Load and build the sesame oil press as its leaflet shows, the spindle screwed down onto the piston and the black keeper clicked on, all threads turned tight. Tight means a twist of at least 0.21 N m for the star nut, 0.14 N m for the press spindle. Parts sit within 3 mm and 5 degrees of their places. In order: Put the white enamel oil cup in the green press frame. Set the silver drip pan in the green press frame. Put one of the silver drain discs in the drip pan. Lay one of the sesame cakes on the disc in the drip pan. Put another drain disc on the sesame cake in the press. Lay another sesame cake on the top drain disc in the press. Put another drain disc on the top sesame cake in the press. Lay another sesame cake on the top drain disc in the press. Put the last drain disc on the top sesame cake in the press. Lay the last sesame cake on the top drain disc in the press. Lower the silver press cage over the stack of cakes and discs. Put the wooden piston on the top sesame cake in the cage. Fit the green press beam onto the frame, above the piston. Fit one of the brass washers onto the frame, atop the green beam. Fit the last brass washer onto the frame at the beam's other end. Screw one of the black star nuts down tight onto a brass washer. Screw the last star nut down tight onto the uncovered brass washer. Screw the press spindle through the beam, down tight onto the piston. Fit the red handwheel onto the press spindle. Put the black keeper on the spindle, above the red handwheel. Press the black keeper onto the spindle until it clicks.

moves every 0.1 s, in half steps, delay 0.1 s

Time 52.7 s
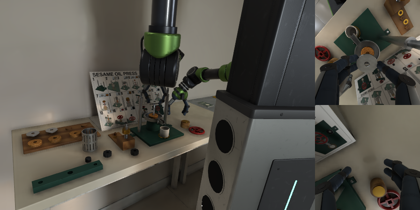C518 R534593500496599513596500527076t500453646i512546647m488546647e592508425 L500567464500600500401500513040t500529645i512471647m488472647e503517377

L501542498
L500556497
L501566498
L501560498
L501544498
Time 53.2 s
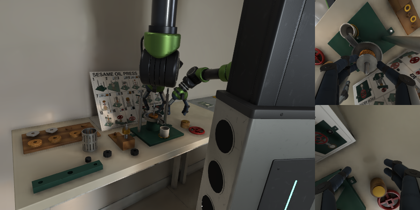C518 R534593500496599513596500527076t500453646i512546647m488546647e592508425 L500577465500600500401500513040t500529645i512471647m488472647e503517377

L501524498
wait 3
Lt500495499i500505499m500505499
L500500497t500498500i500502500m500502500
Lt500501500i500499500m500499500
L501498498t500502500i500498500m500498500
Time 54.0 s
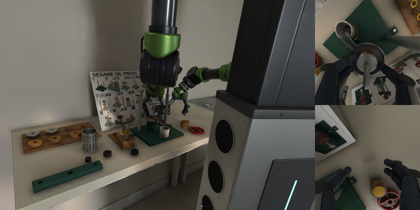C518 R534593500496599513596500527076t500453646i512546647m488546647e592508425 L500583465500600500401500513041t500529645i512470647m488472647e503517378

L501480498t500503500i500496500m500496500
L498456499t500504500i500496500m500495500
L487424497t500512500i500489500m500488500
L471400497499502502500t500512500i500490500m500489500
L453384497497504500500
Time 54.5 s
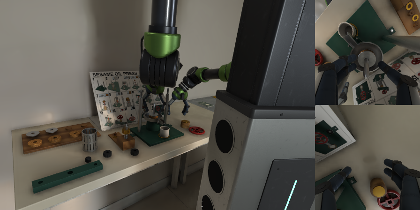C518 R534593500496599513596500527076t500453646i512546647m488546647e592508425 L500577465501600501401500513053t500535646i512465647m488465647e502517377

L436378496494504501500
L419384495496504499500
L405398492496504499500
L389430486496504499500
L376464481496506499500
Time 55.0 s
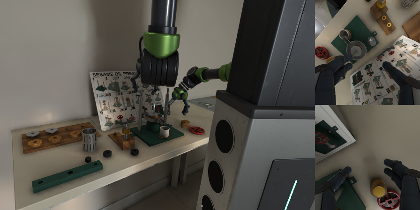C518 R534593500496599513596500527076t500453646i512546647m488546647e592508425 L486553464501600498401502515069t500544645i512458647m488458647e502516378

L371504474
L373538465498504499500
L381564459500504500500
L388576454500506500500
L394584449502506501500
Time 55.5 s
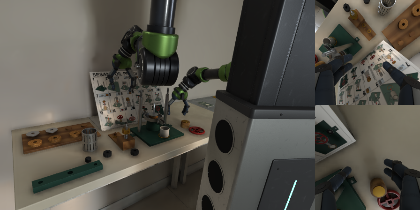C518 R534593500496599513596500527076t500453646i512546647m488546647e592509425 L459554459503600496402504519069t500544645i512458647m488458647e500517377

L398586444504504501500
L401588441504504501500
L403588441505504504500
L405590439505506504500
L408592439505506504500
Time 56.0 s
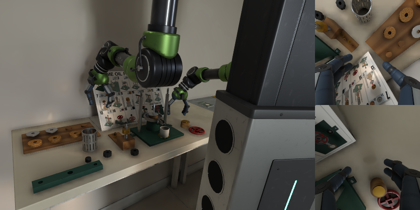C518 R534593500496599513596500527076t500453646i512546647m488546647e592508425 L436571448503600497403504522069t500544645i512458647m488458647e501517374

L410594439505504504500
L418592442503502505500
L436580452503502505500
L458564466
L480540481
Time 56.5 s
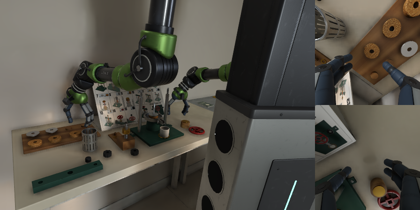C518 R534593500496599513596500527076t500453646i512546647m488546647e592508425 L418590436501600500403501525069t500544645i512457647m488458647e498516376

hold
hold
hold
hold
hold
hold
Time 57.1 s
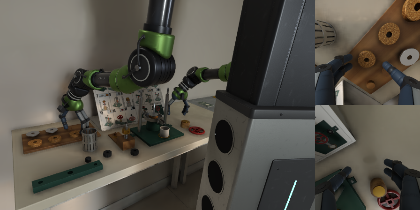C518 R534593500496599513596500527076t500453646i512546647m488546647e592508425 L415596434500600500403500526069t500544645i512457647m488458647e497516377

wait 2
L504508498t500492500i500508500m500508500
L506518499t500488500i500512500m500512500
L504526498t500488500i500512500m500512500
L504524498t500492500m500507500
L503516497t500496499i500503499m500503499
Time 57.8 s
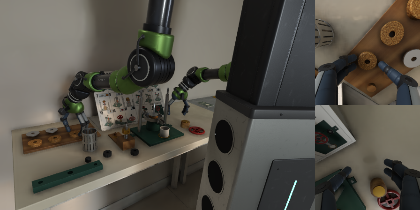C518 R534593500496599513596500527076t500453646i512546647m488546647e592508425 L415599434500600500403500526047t500533646i512468647m488468647e496516377

Lt500497500i500504500m500503500
Li500502500m500502500
Lt500495499i500505499m500504499
Lm500504499
Lt500494499i500506499m500504499
Lt500495499
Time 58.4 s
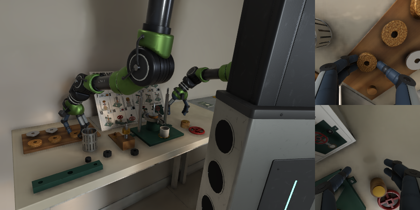C518 R534593500496599513596500527076t500453646i512546647m488546647e592508425 L415600433500600500403500526041t500529645i512471646m488471646e496516378

L501496498
L503480500
L510462503
L531442515
L557430529498500499500
L579426542
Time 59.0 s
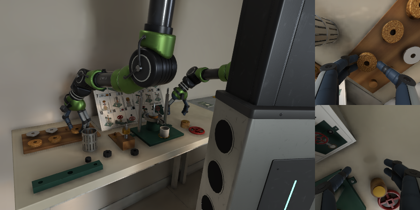C518 R534593500496599513596500527076t500453646i512546647m488546647e592508425 L418594435500600500403500526041t500529645i512471646m488471646e498516376

L594430549
L600434554
L603438557498500499500
L602438561
L601438563
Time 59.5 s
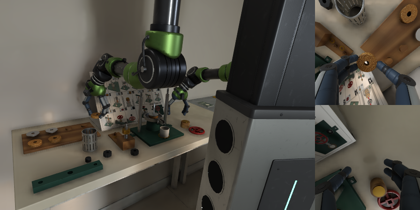C518 R534593500496599513596500527076t500453646i512546647m488546647e592508425 L438580446500600499403500526041t500529645i512471646m488471646e503517371

L598436563
L596434563
L598434560
L603436557
L610444546
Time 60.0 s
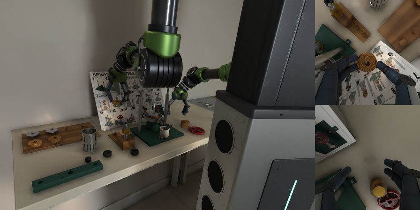C518 R534593500496599513596500527076t500453646i512546647m488546647e592508425 L458566460500600499403500526041t500529645i512471646m488471646e502517373

L620456534500500500500
L626474521
L631488507
L629502498501500498500
L621512491
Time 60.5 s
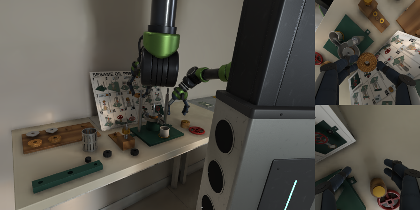C518 R534593500496599513596500527076t500453646i512546647m488546647e592508425 L484560466499600499403500526041t500529645i512471646m488471646e502517376

L596520491501500498500
L567524491
L536518494
hold
hold
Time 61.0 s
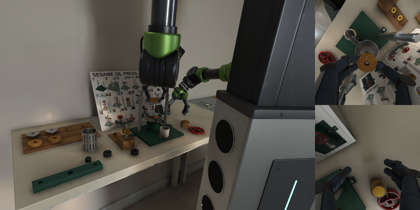C518 R534593500496599513596500527076t500453646i512546647m488546647e592508425 L501564465500600500403500526041t500529645i512471646m488471646e502517376

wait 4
L500498497
hold
hold
L498504499503500500500
L498508499
L497514497
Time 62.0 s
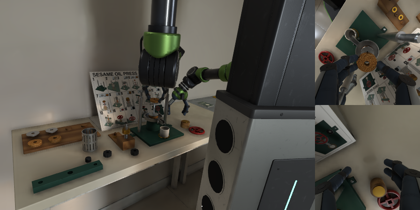C518 R534593500496599513596500527076t500453646i512546647m488546647e592508425 L500564465500600500403500526041t500529645i512471646m488471646e502517375

L498518499
L500528497
L501540498
L501556498
L501564498
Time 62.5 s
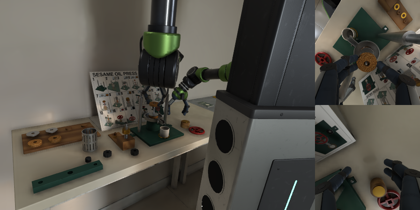C518 R534593500496599513596500527076t500453646i512546647m488546647e592508425 L500570465500600501403500525041t500529645i512471646m488471646e502517374

L501558498
L501544498
L501524498
hold
hold
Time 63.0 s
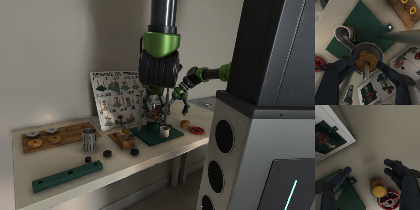C518 R534593500496599513596500527076t500453646i512546647m488546647e592508425 L500580465500600501403500526041t500529645i512471646m488471646e502517375

hold
L500500497t500496500i500504500m500503500
Lt500499500i500501500m500501500
Lt500501500i500499500m500499500
L501496498t500502500i500498500m500498500
L501480498t500503500i500497500m500496500
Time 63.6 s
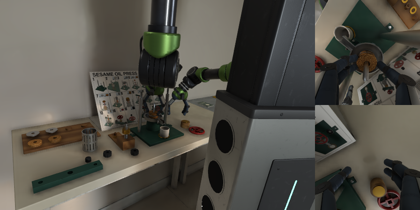C518 R534593500496599513596500527076t500453646i512546647m488546647e592508425 L500580465500600501403500526043t500530645i512470647m488471646e502517375

L497458495t500504500i500496500m500495500
L480432481t500512500i500488500m500488500
L459414461497500500500t500511500
L436410442493500499500t500509500
L420414431488500498500
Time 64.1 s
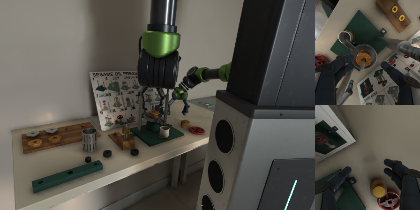C518 R534593500496599513596500527076t500453646i512546647m488546647e592508425 L496569461500600500403500526065t500541645i512459647m488460647e502517372

L406428422487500497500
L397442420487500497500m500499500
L389460421489500494500
L382478426491500492500
L374500435494500492500
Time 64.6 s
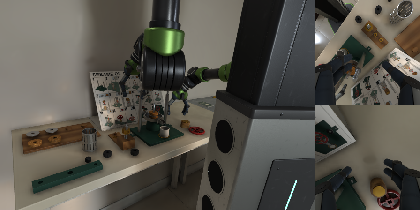C518 R534593500496599513596500527076t500453646i512546647m488546647e592508425 L475556445504600492403506525069t500544645i512457647m488458646e503516362

L370518447495500493500
L367534460498500496500
L365544472503500497500
L366552480
L367558486504500501500
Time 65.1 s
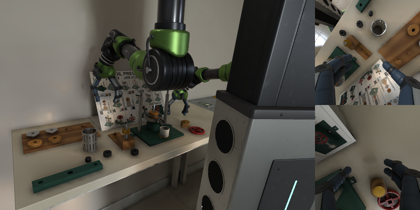C518 R534593500496599513596500527076t500453646i512546647m488546647e592508425 L447561435510599490404512525069t500544645i512457647m488457646e507516365

L369560493506500502500
L370562497509500505500
L371564500509500508500
L372566501508500509500
L374568502508500512500
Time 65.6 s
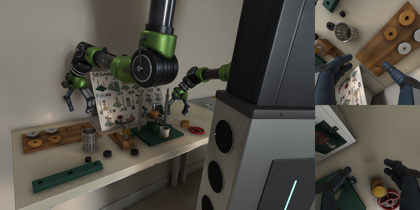C518 R534593500496599513596500527076t500453646i512546647m488546647e592508425 L419574434509599495404510526069t500544645i512457647m488457646e499517376

L377570505508498512500
L381574506508498512500
L388574506507500511500
L412568506
L441556506503500505500
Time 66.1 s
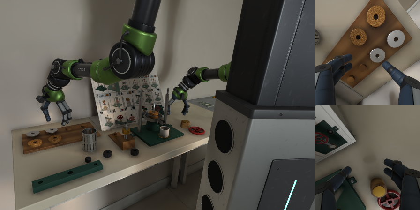C518 R534593500496599513596500527076t500453646i512546647m488546647e592508425 L393590435502600499403502526069t500544645i512457647m488457646e482514385

L471534504502500504500
hold
L500502500
hold
hold
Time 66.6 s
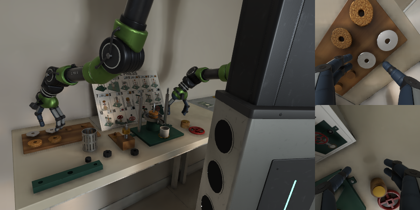C518 R534593500496599513596500527076t500453646i512546647m488546647e592509425 L387596436500600500403500526069t500544645i512457647m488457646e475511389

hold
hold
L503508500t500496500i500504500m500504500
L504518501t500488500i500512500m500512500
L504524501t500488500m500512500
L503524500t500488500i500512500m500512500
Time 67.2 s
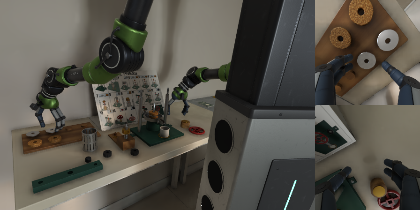C518 R534593500496599513596500527076t500453646i512546647m488546647e592509425 L387597436500600500403500526062t500540646i512461647m488461647e474511389

L501516498t500497500i500502500m500502500
Lt500494499i500505499m500505499
Lt500492498i500506499m500506499
hold
Li500507499m500506499
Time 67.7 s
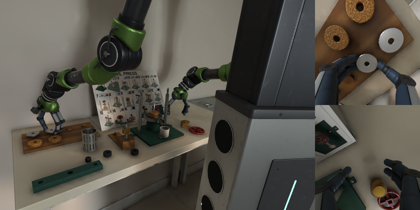C518 R534593500496599513596500527076t500453646i512546647m488546647e592508425 L387600436500600500403500526041t500529645i512470646m488471646e473510390

Lm500507499
hold
L503494500t500493499m500506499
L506478499
L513458503
L539440512
L572430520
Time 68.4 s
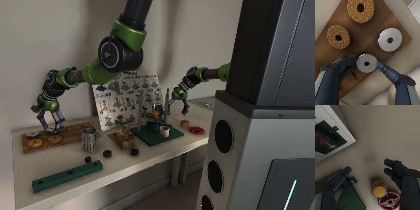C518 R534593500496599513596500527076t500453646i512546647m488546647e592509425 L388598436500600500403500526040t500529645i512471646m488471646e474511390

L601430532
L619436538
L626444542
L628448543
L629450544
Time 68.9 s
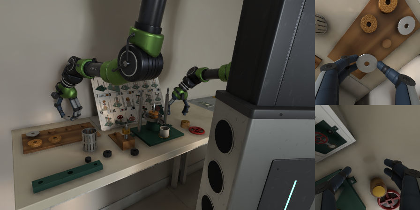C518 R534593500496599513596500527076t500453646i512546647m488546647e592509425 L408584443500600500403499526040t500529645i512471646m488471646e490515383

L628450546
L628448546
L627446548
L627446548
L627446548
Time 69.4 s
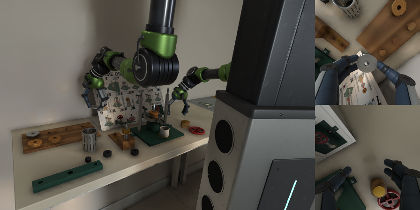C518 R534593500496599513596500527076t500453646i512546647m488546647e592508425 L434573453499600500403499526040t500529645i512471646m488471646e500517376

L628446546
L629448544
L633454540
L635462534
L640474522
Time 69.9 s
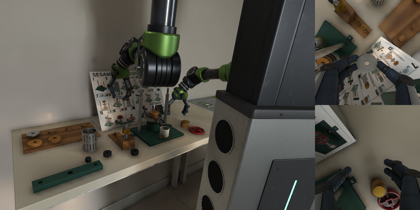C518 R534593500496599513596500527076t500453646i512546647m488546647e592508425 L461563463499600500403499526040t500529645i512471646m488471646e501517375

L642488513
L641506502
L633522496
L607534493
L574536491
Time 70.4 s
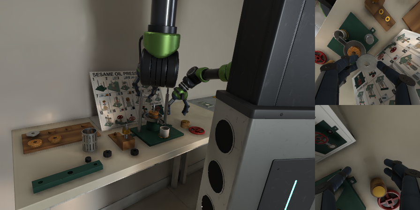C518 R534593500496599513596500527076t500453646i512546647m488546647e592508425 L491561466499600501403499525040t500529645i512471646m488471646e502517375

L541528495
hold
hold
hold
hold
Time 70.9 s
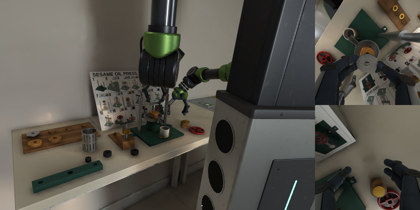C518 R534593500496599513596500527076t500453646i512546647m488546647e592508425 L500566465500600500403500526040t500529645i512471646m488471646e502517375

L501506498
L503514497
L501522496
L501528496
L500542497
L501552498
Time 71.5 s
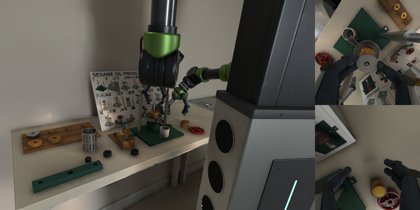C518 R534593500496599513596500527076t500453646i512546647m488546647e592508425 L500569465500600500403500526040t500529645i512471646m488471646e502517375

L501550498
L501538498
L501522498
hold
hold
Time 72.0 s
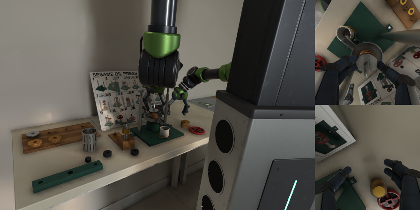C518 R534593500496599513596500527076t500453646i512546647m488546647e592508425 L500579465500600500403500526040t500529645i512471646m488471646e502517375

hold
L500500497t500495499i500504499m500505499
L501502498t500498500i500501500m500502500
Lt500501500i500499500m500499500
L501498498t500502500i500498500m500498500
L501480498t500503500i500497500m500496500
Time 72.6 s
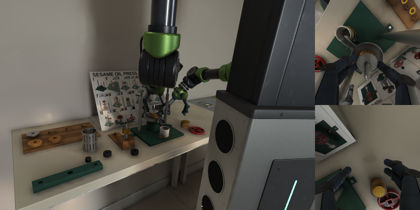C518 R534593500496599513596500527076t500453646i512546647m488546647e592508425 L500579465500600500403500526043t500530645i512470647m488470647e502517375

L498460496t500504500i500496500m500496500
L483440483499500502500t500512500i500489500m500488500
L466426466497498500500t500512500i500489500
L444422446493498499500
L427426432488496498500
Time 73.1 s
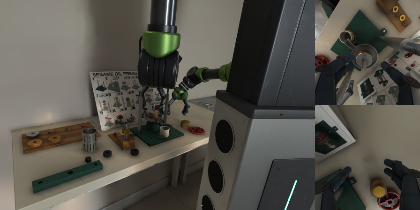C518 R534593500496599513596500527076t500453646i512546647m488546647e592508425 L497569462500600500403500525065t500542646i512460647m488459647e502517373

L413438423485496496500
L406448420485496496500
L397466420487496494500
L393482422488496493500
L388504428491494492500
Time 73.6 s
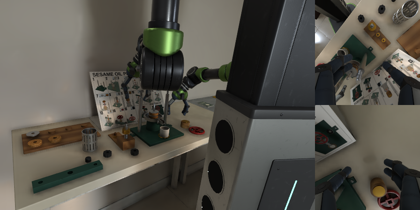C518 R534593500496599513596500527076t500453646i512546647m488546647e592508425 L477558445504599490403506522069t500544645i512458647m488457647e503516363

L386524434495494493500
L384540446499494494500
L383548453501496496500
L383554460503496497500
L380556463506496499500
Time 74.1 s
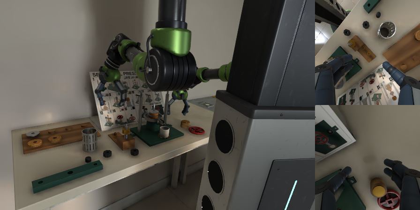C518 R534593500496599513596500527076t500453646i512546647m488546647e592508425 L453564433511599488403513518069t500544645i512457647m488457647e508516362

L380558466507496504500
L382560467508494506500
L383560469509494508500
L382560470510496510500
L384560471510496513500
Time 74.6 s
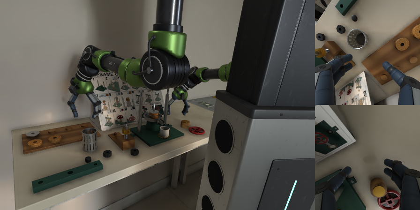C518 R534593500496599513596500527076t500453646i512546647m488546647e592508425 L428577426510599493402511515069t500544645i512457647m488457647e505516370

L384562474509496515500
L388564475509496515500
L394566477505496512500
L419558482505498509500
L445548488
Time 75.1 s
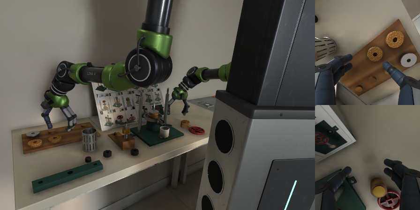C518 R534593500496599513596500527076t500453646i512546647m488546647e592508425 L403590421502600499401502513069t500544645i512457647m488457647e495516377

L472530493
hold
hold
L502498501
hold
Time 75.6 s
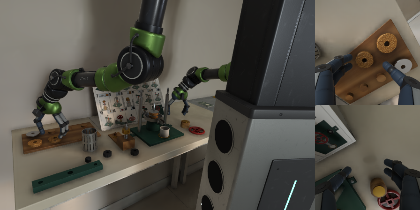C518 R534593500496599513596500527076t500453646i512546647m488546647e592508425 L398595420500600500401500513069t500544645i512457647m488457647e489516379

hold
L507510501t500492500i500508500m500508500
L513520500t500488500i500512500m500512500
L514526499t500488500i500512500m500512500
L510524498t500492500i500507500m500507500
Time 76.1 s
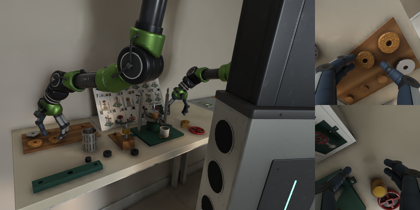C518 R534593500496599513596500527076t500453646i512546647m488546647e592508425 L399598420500600500401500513053t500536646i512465647m488465647e489516379

L506516499t500496499
Lt500497500i500503500m500503500
Lt500498500i500502500m500502500
Lt500495499i500504499m500504499
Li500504499m500504499
Lt500495499i500505499m500505499
L501498498
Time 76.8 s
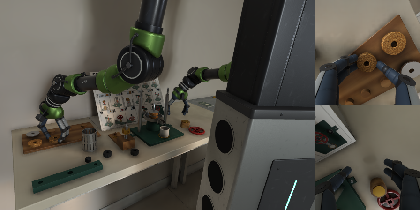C518 R534593500496599513596500527076t500453646i512546647m488546647e592508425 L400600420500600500401500513041t500529645i512470646m488471646e489516380

L501494498
L504480501
L512462505
L536442519
L563432534
L589432550
